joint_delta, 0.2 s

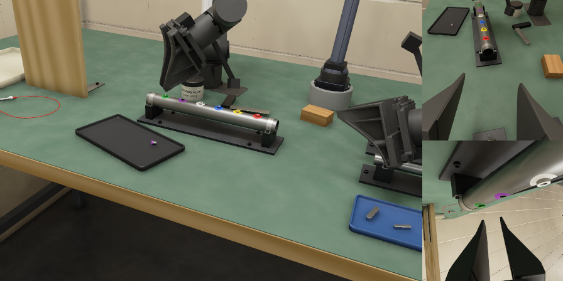R joints 34 -22 140 39 143 61, 309 -267 886, 64 -53 -56, 63 78 -2, 22. L joints 9 4 136 33 27 85, 285 92 909, -8 -89 -45, -96 18 -19, 75. Camera 977 175 1189, -79 -40 -47, -47 88 4

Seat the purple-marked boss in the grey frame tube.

R450546430538423475500
